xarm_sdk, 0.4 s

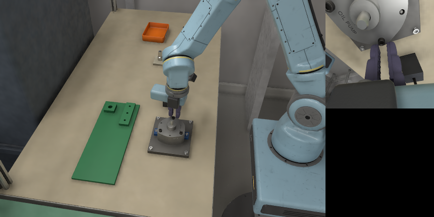R 438 -3 60, 0 0 -100, 99 -17 0, 11. Camera 364 688 727, 12 -72 -68, -99 -17 0
arm.set_servo_cartesian([438.0, -2.7, 60.4, 179.9, 0.1, 80.1])
arm.set_gripper_position(127)

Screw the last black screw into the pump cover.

arm.set_servo_cartesian([437.6, 18.8, 60.2, 180.1, 0.2, 80.1])
